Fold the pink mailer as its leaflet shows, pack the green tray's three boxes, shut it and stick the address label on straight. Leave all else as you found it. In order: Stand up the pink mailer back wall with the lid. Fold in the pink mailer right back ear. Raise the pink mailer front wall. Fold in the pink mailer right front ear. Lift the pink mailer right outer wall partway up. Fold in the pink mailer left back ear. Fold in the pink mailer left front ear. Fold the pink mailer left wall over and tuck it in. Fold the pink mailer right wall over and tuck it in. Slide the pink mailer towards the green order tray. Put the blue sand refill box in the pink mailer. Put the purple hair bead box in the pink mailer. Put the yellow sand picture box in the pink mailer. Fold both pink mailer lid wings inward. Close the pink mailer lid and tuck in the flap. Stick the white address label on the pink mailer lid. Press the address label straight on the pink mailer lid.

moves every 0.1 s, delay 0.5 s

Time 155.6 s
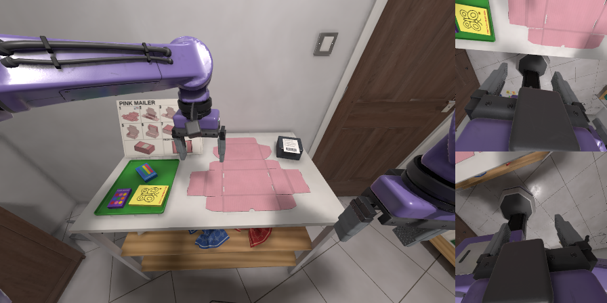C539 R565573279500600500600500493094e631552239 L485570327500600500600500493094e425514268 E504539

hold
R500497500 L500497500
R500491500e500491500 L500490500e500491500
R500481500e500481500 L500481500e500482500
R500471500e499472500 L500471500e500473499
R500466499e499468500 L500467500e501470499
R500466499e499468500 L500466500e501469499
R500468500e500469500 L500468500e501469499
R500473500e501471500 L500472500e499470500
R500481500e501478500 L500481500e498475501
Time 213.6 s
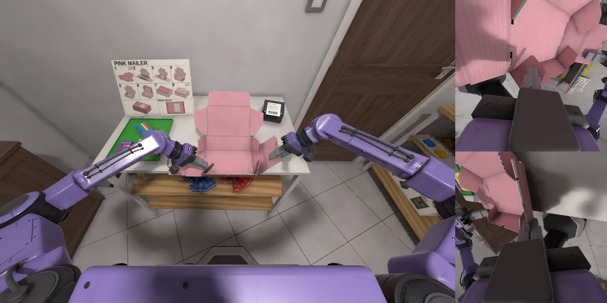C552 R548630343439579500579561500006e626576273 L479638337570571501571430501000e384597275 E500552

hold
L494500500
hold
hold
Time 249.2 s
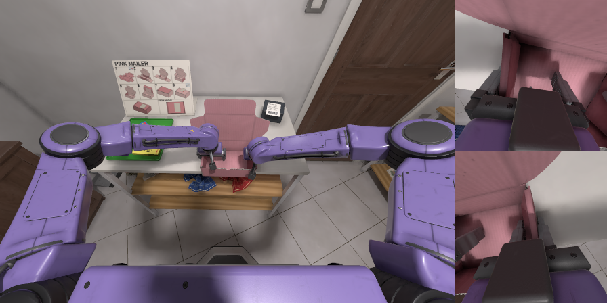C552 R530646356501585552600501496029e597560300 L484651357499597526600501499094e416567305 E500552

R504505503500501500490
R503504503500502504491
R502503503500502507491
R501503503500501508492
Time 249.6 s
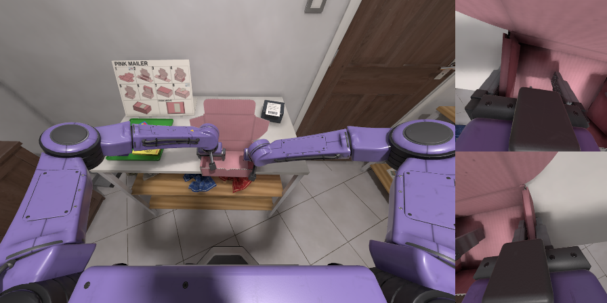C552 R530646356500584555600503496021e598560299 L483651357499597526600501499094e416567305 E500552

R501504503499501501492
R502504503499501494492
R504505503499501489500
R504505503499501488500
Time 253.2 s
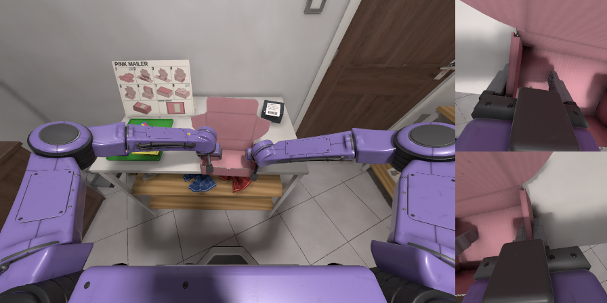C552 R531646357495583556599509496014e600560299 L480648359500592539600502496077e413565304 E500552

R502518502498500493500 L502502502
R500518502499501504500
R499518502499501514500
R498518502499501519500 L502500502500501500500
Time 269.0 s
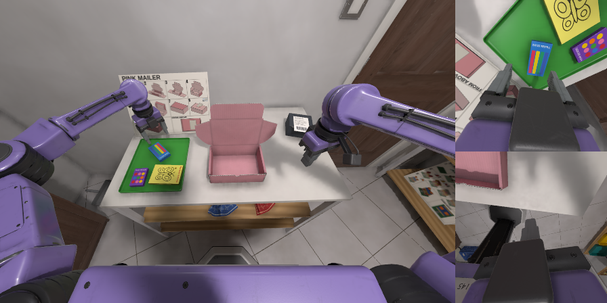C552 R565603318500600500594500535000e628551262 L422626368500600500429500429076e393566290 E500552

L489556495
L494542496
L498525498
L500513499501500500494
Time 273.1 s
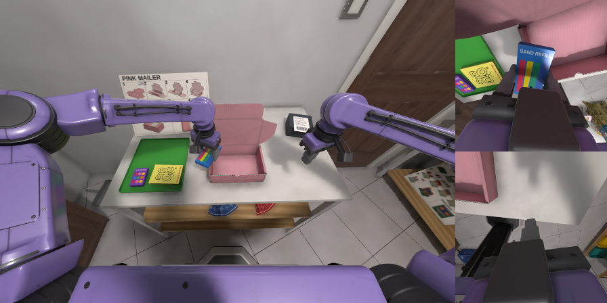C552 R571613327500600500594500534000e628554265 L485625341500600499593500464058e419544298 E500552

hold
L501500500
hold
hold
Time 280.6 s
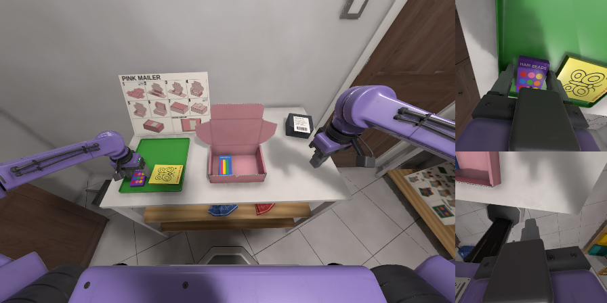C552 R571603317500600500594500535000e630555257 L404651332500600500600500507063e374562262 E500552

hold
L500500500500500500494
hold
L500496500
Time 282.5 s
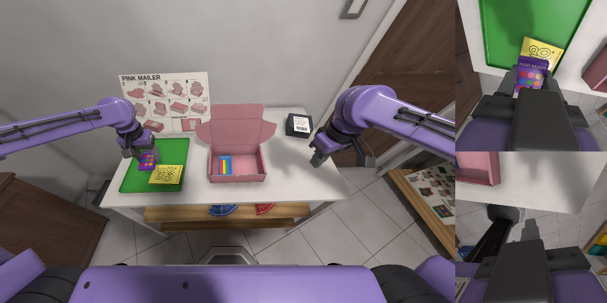C552 R571603317500600500594500535000e630554257 L430620335499600500600501510055e382545269 E500552

L595493505501497499500e573493530
L595493505501497499500e575497525
L591494505e574502520
L568495503500498498500
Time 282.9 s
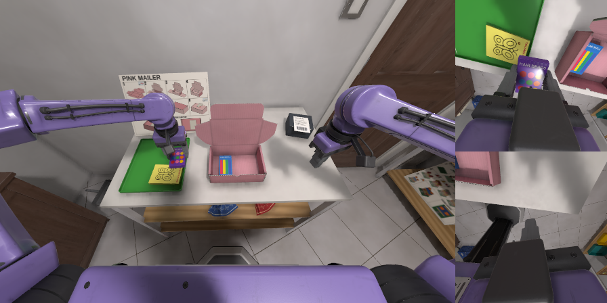C552 R571603317500600500594500535000e630554257 L458618336499600500599501512055e400537283 E500552

L541497501
hold
hold
hold
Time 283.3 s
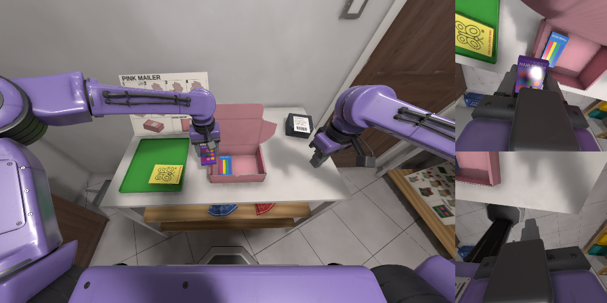C552 R571603317500600500594500535000e630554257 L486616338499600500599501516055e422533293 E500552

hold
B500500498
B500500488
B500500472
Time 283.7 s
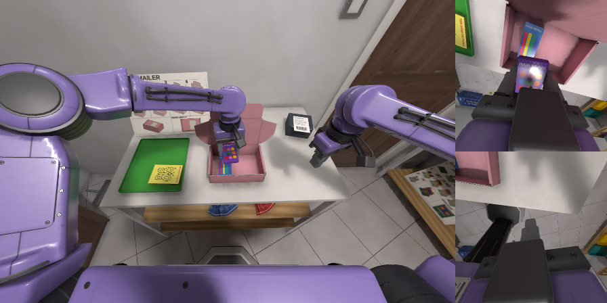C552 R571603317500600500594500535000e630554257 L503615339500600499599500517055e435534297 E500552

R501500499 L501500500 B500500456
B500500451
B500500459
B500500478
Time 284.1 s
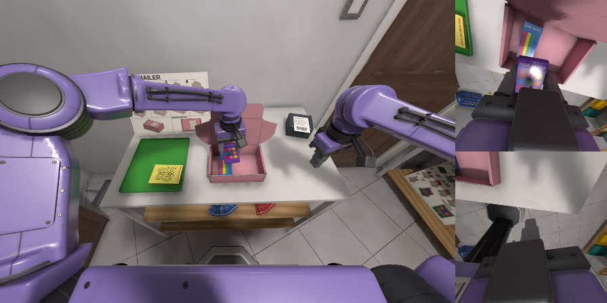C552 R571603317500600500594500535000e630554257 L504615339500600500598500517055e435534297 E500552

hold
R496499501 L496500501
hold
hold
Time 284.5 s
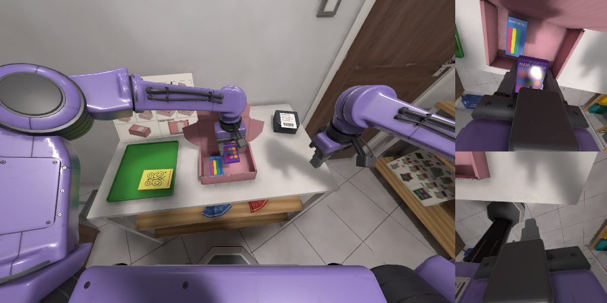C552 R571603317500600500594500535000e631555257 L504615339500600500598500517055e436534297 E500552

L501499499
hold
hold
hold
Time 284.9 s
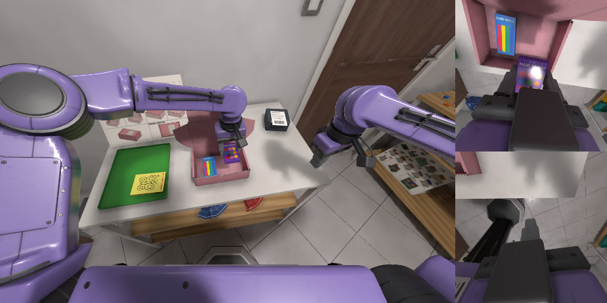C552 R571603317500600500594500535000e631555257 L504615339500600500598500517055e436534297 E500552

L500500500
hold
hold
hold
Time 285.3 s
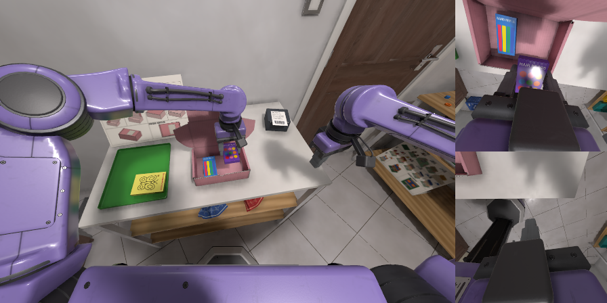C552 R571603317500600500594500535000e630554257 L503615339500600500598500517055e435534297 E500552

L500520519
L500536535
L500538536
L500526525501500500500
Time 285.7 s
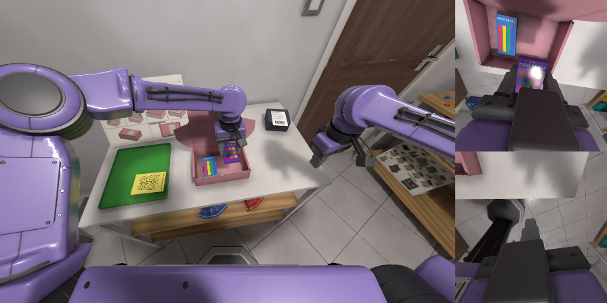C552 R571603317500600500594500535000e630554257 L504615339500600500598500517055e436534297 E500552

hold
hold
L500500500
hold
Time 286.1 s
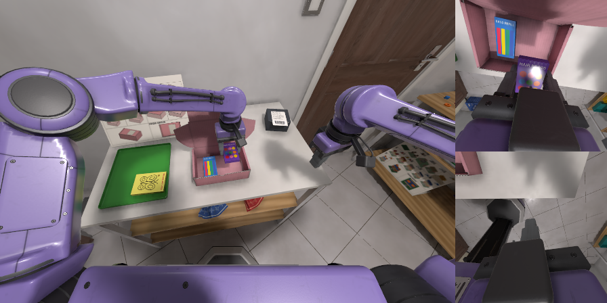C552 R571603317500600500594500535000e630555258 L504619343500600499598500517055e438538299 E500552

hold
L499520500e499511505
L498540499e501520509
L498558498e504529512
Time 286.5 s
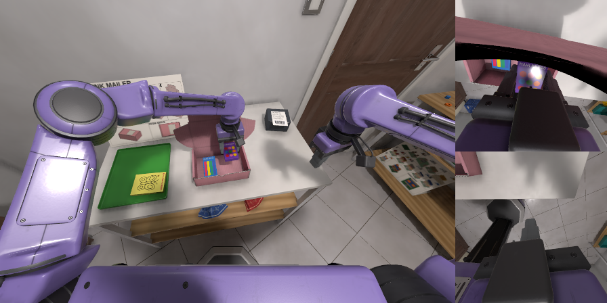C552 R571603317500600500594500535000e630554257 L504625349500600500598500517055e440542301 E500552

L498564499e507532512
L499558500e507530510
L500547499
L500529499
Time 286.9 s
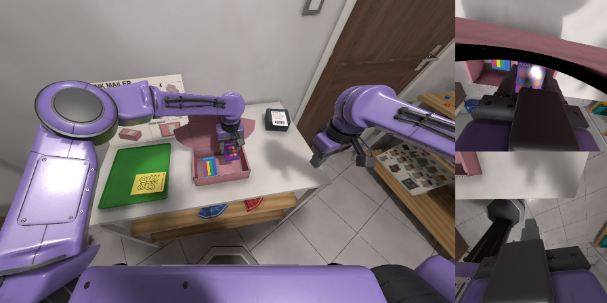C552 R571603317500600500594500535000e630554257 L504626349500600500598500517055e440543301 E500552

L500515499501501500515
hold
L500502500
L500501500500500500500
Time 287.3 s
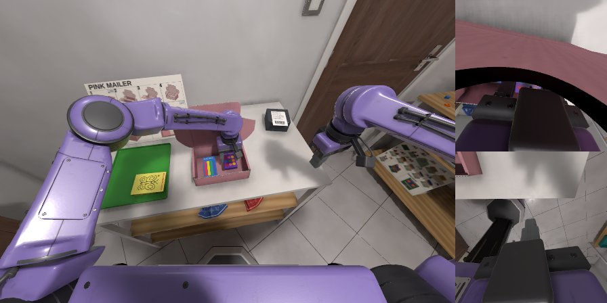C552 R571603317500600500594500535000e630554257 L503644349500600499598500517055e442552305 E500552

hold
L500499500
L500498500
hold
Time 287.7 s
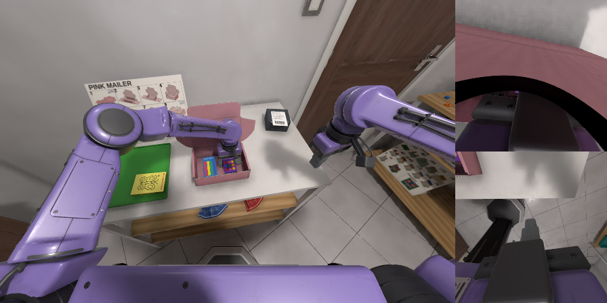C552 R571603317500600500594500535000e630555257 L503651349500600500599500517070e443556306 E500552

hold
hold
hold
R498519517 L500472500
R497535531 L500445500e490471491
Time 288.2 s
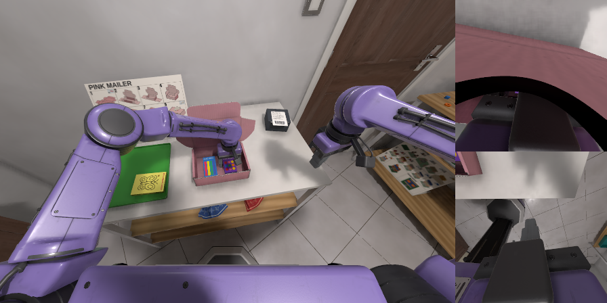C552 R571603317500600500594500535000e630555257 L503651349500600500599500517070e443556306 E500552

R497537532 L500420500e487460486
R498525522 L499415499499502498494e483461484
L497430490498510491500e467472486
L495449480497521482494e447489490
R500501500 L493467471496529475500e432506492
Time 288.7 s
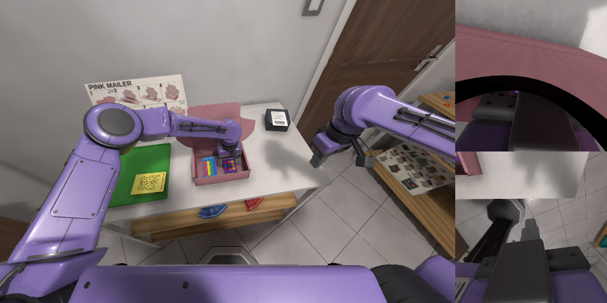C552 R571603317500600500594500535000e630554258 L503650349500600500599500517070e443555306 E500552

L491476469496534471494e428520492
L491479467496535469500e431530491
L491480468496534470494
L494484475497526477500
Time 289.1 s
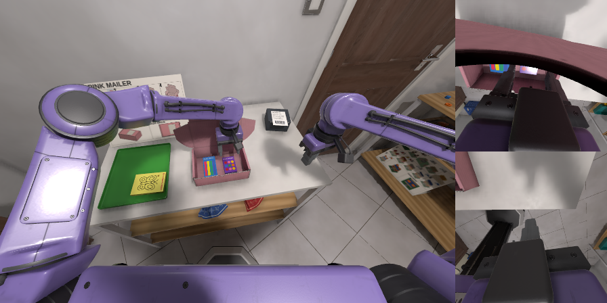C552 R570612325500600500594500535000e627554264 L503624348504600500599496513058e434542301 E500552

L496490485499516487494
L498496494499507494500
L500499498499502498494
hold
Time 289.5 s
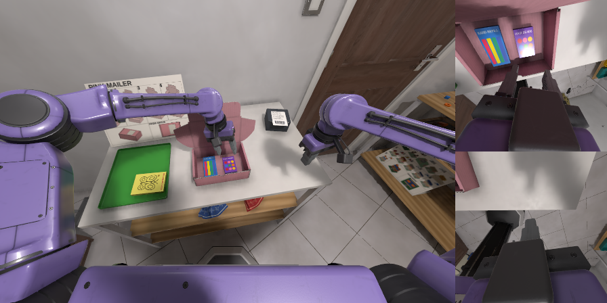C552 R570613326500600500594500535000e628554264 L501618340528596492594471484052e418546299 E500552

L500500500500500500494
hold
L499500500500500500494
R499499500 L499500499
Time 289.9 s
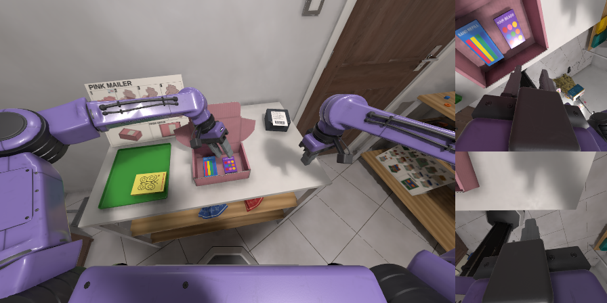C552 R570613326500600500594500535000e628554264 L500614334543589482581454465040e407553297 E500552

L499500499500500500494
hold
L499500499500500500494
hold
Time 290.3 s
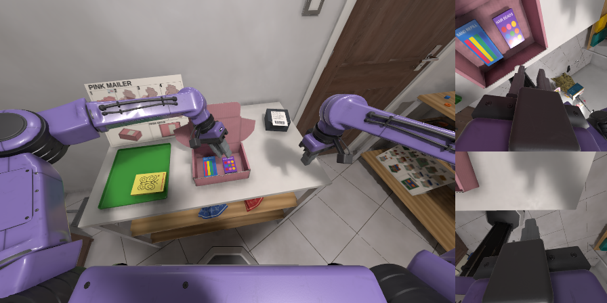C552 R570613326500600500594500535000e628554264 L499614334543588482581453465028e407553297 E500552

L500500500500500500497
hold
L500500500500500500497
L500500500 B500500504
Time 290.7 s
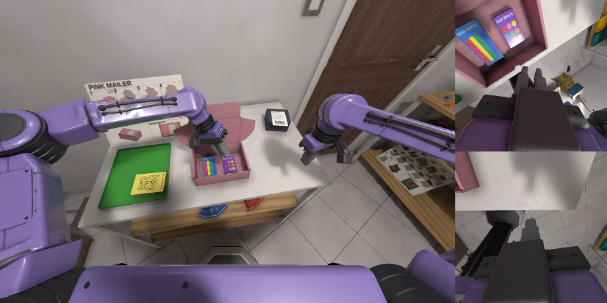C552 R570613326500600500594500535000e628554264 L499614333543588482581453465016e407553297 E500552

B500500514
B500500529
R498500500 L498500500 B500500544
B500500557
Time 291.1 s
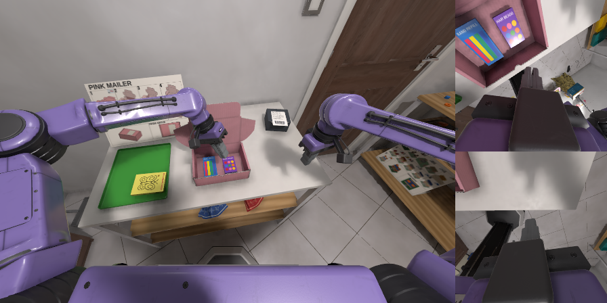C552 R570613326500600500594500535000e628554264 L499614333543588481581453465003e407553297 E500552

R497500501 B500500567
B500500574
L499500500 B500500577
R499500500500499500500 B500500577
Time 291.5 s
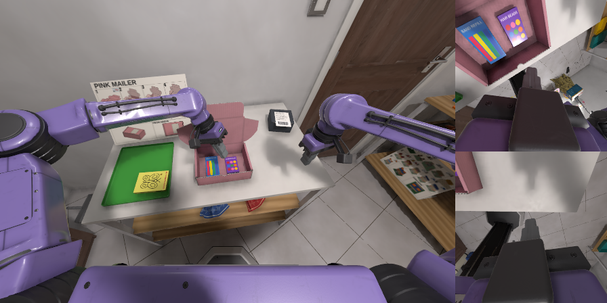C552 R570613326500600500594500535000e627554264 L499614333543588481581453465000e406553297 E500552

B500500573
B500500566
R501499499500500500500 B500500555
B500500542
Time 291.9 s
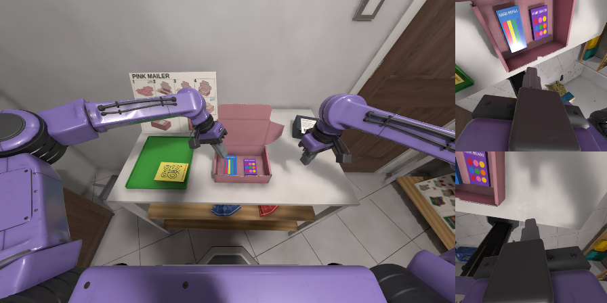C552 R570613326500600500594500535000e627553265 L499614333543588481581453465000e407553297 E500552

B500500527
R502500499 L502499499 B500500512
hold
hold
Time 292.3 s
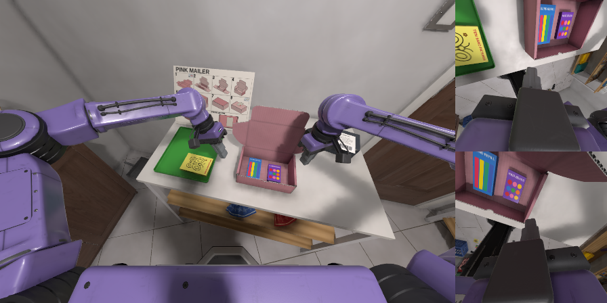C552 R570613326500600500593500535000e627553267 L499614333543588481581453465000e405553295 E500552

L501500500
hold
R500500500
hold
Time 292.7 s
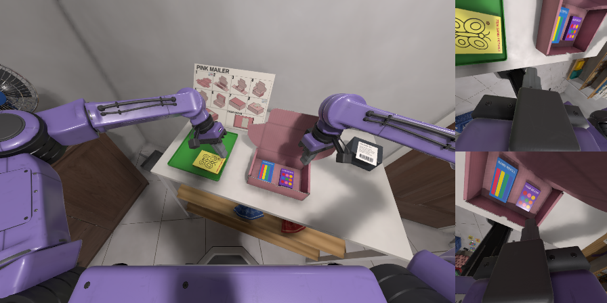C552 R570613326500600500594500535000e628553265 L499614333543588481581453465000e407553297 E500552

hold
R500500500 L494519519500499500500
L488535535500498500500
L487537536
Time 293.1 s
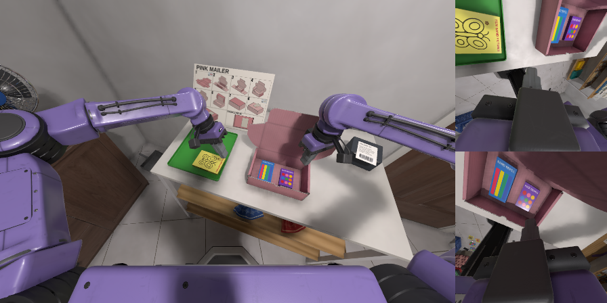C552 R570613326500600500594500535000e627554265 L499614333543588481581453465000e407553297 E500552

L491525524500498500500
hold
hold
L500500500
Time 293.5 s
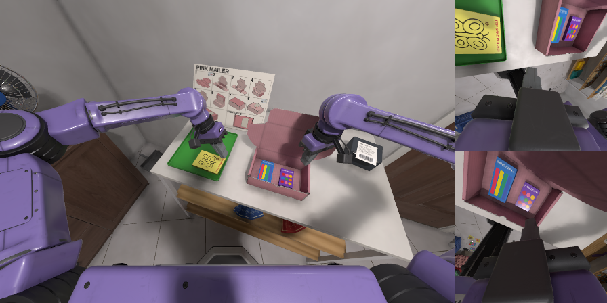C552 R570613326500600500594500535000e627554265 L498616336543588482581453465000e408555298 E500552

hold
L500504501
L503521501e503512504
L506540500500501500500e506522507
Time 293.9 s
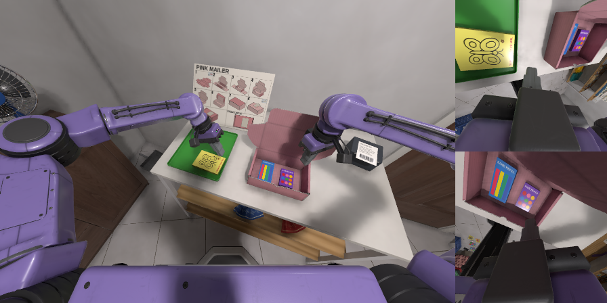C552 R570613326500600500594500535000e627553264 L496624343544588482582453467000e409558299 E500552

L507557499e509529509
L506564499e509532508
L504556499
L502542499
